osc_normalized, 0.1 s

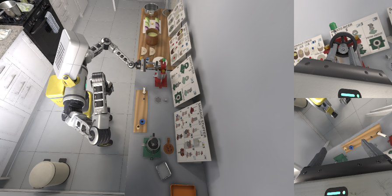R 260 -120 380, 0 1 -100, 50 87 1, 110. L 643 249 234, 99 -16 0, -13 -83 -55, 36. Base. Camera 436 -575 1161, 9 47 -88, 99 -14 3

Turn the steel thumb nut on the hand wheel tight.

[0.000, 0.000, 0.000, 0.000, 0.000, 0.000, -1.00, 0.000, 0.000, 0.000, -0.336, 0.055, 0.000, 0.34, 0.000, 0.000, 0.000]
